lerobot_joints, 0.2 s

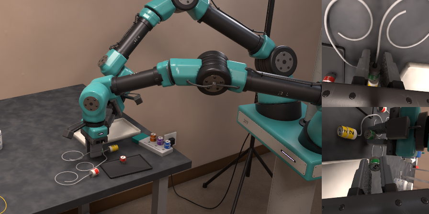R joints 3 50 86 77 28 -29, 749 -130 86, 57 65 -51, 41 31 86, 18. L joints -21 80 39 -20 69 -140, 812 -45 26, 1 -1 -100, 17 -99 1, 21. Camera 1223 1405 875, -37 -83 -41, -92 38 5
{"right_j1.pos": 3.1, "right_j2.pos": 49.6, "right_j3.pos": 85.7, "right_j4.pos": 77.3, "right_j5.pos": 28.2, "right_j6.pos": -28.8, "right_grip.pos": 19, "left_j1.pos": -21.4, "left_j2.pos": 80.1, "left_j3.pos": 38.8, "left_j4.pos": -19.5, "left_j5.pos": 69.3, "left_j6.pos": -140.5, "left_grip.pos": 22}

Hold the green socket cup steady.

{"right_j1.pos": 2.7, "right_j2.pos": 51.4, "right_j3.pos": 87.1, "right_j4.pos": 89.4, "right_j5.pos": 31.4, "right_j6.pos": -33.3, "right_grip.pos": 0, "left_j1.pos": -20.6, "left_j2.pos": 78.7, "left_j3.pos": 38.1, "left_j4.pos": -14.0, "left_j5.pos": 71.9, "left_j6.pos": -134.2, "left_grip.pos": 0}
